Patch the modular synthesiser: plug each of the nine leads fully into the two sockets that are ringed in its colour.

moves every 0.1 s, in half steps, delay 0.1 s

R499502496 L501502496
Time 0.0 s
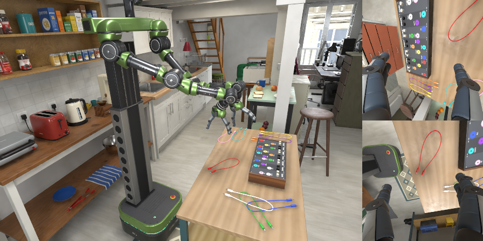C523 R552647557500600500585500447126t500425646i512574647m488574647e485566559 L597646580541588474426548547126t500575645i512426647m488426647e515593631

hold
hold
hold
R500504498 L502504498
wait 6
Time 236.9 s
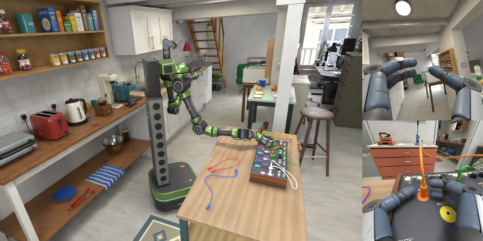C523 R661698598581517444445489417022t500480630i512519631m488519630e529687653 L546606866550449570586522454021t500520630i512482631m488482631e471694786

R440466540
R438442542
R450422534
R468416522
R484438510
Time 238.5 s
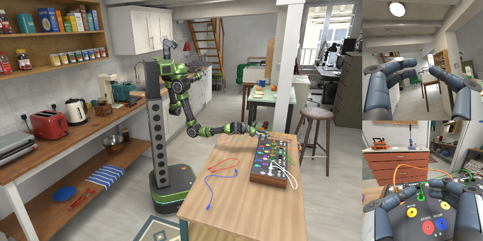C523 R643683577577517438439489422021t500480630i512519631m488518630e517691636 L559606845556449566582522447021t500520630i512482631m488482631e479694768

B496476481
hold
hold
hold
hold
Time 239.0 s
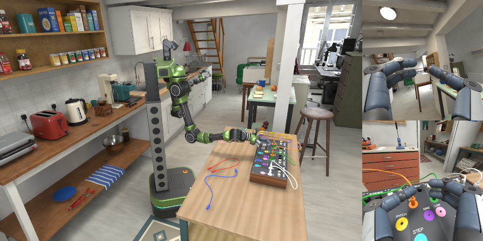C523 R638682561574517435436489424021t500480630i512519631m488518630e514691629 L566607833558450564580522444021t500520630i512482631m488482631e481694762

hold
hold
hold
hold
hold
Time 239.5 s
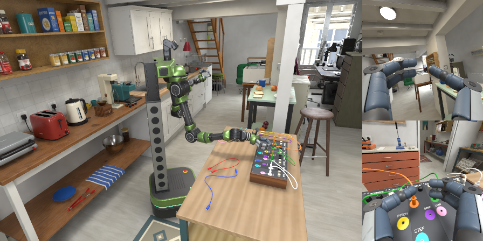C523 R638683560574517435436489424021t500480630i512519631m488518630e515691629 L566606831559449563580522444021t500520630i512482631m488482631e481694761

hold
hold
hold
R503504528507498509500
R511508555515498520500
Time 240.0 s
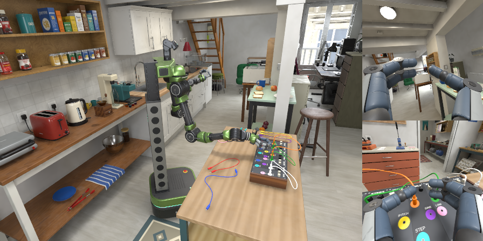C523 R638683560574517435436489424021t500480630i512519631m488518630e515691629 L566606831559449563580522444021t500520630i512482631m488482631e481694761

R516512585524496531500
R520516598529496537500
R519518604531496539500
R521518606531496541500
R521518608531494541500
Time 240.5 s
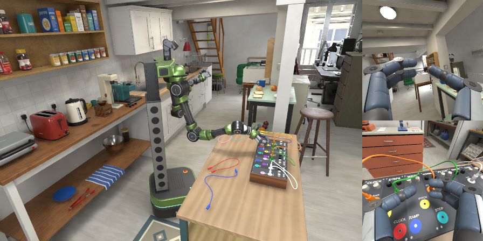C523 R642687578569543442440488421021t500480630i512519631m488518630e520690631 L566606832559449563580522444021t500520630i512482631m488482631e481694761

R521518608531494541500
R522516610531494541500
R524514610531494542500
R524512610531494542500
R523510608531494542500
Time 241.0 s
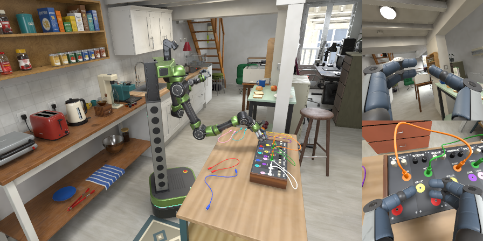C523 R646692600554572457447490416021t500480630i512519631m488518630e533685632 L566606831559449563580522444021t500520630i512482631m488482631e481694761

R524508610531494541500
R524504610531494541500
R524502610531494541500
R526500610531496541500
R526504610531496541500
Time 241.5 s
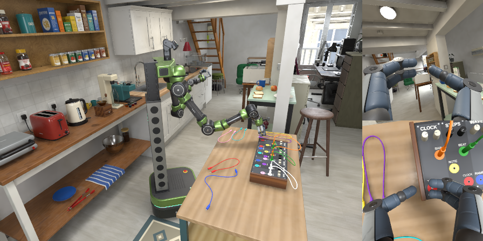C523 R651694623531592477452494412021t500480630i512519631m488518630e549676634 L566606831559449563580522444021t500520630i512482631m488482631e481694761

R525510608531494541500
R525522606531494541500
R522536598531494541500
R519552586531494539500
R514566569528496535500
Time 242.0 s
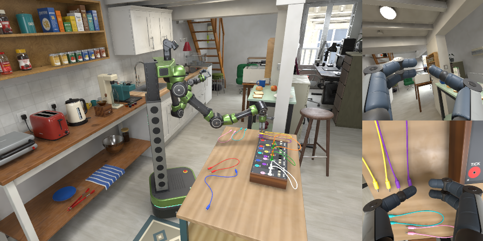C523 R656699645504600498457500410021t500480630i512519631m488518630e564662637 L566607832559449563580522444021t500520630i512482631m488482631e481694761

R507570543521498526500
R503564524
R499544508507500505500
hold
hold
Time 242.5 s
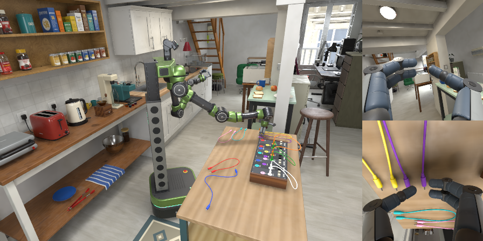C523 R658711653489599510458504410021t500480630i512519631m488518630e570655637 L566606831559449563580522444021t500520630i512482631m488482631e481694761

hold
hold
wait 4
R496502500
R494506501500498500500
R494508501
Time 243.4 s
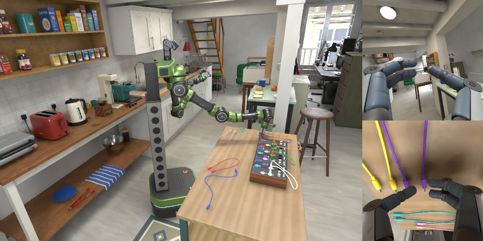C523 R657712653489599510458505410021t500480630i512519631m488518630e569655637 L566606832559449563580522444021t500520630i512482631m488482631e481694761

R494510501
R494512501500498500500
R496512500
R496512500500498500500
R498512498
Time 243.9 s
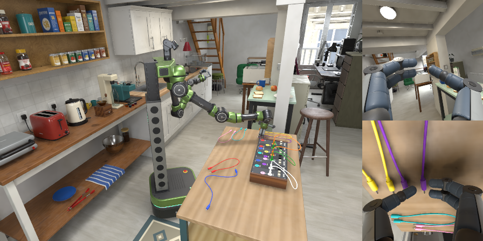C523 R657714653489599510459504409021t500480630i512519631m488518630e569655637 L566606832559449563580522444021t500520630i512482631m488482631e481694761

R498512498
R498512498
R498510500
R496512500
R498512500
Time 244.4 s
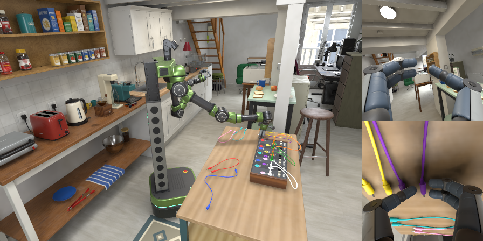C523 R657717653489599510459504409021t500480630i512519631m488518630e570655637 L566606832559449563580522444021t500520630i512482631m488482631e481694761

R498512500
R498512500
R498498500i500500501
hold
hold
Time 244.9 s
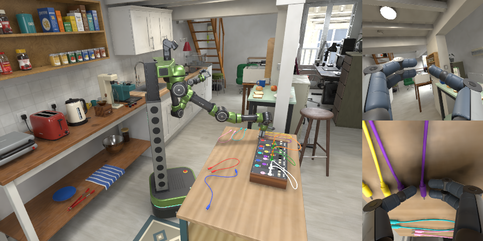C523 R657718653489599510459504409021t500480630i512518630m488518630e570654637 L566606832558449563580522444021t500520630i512482631m488482631e481694761

hold
Ri500500502
hold
hold
R496502500i500501501
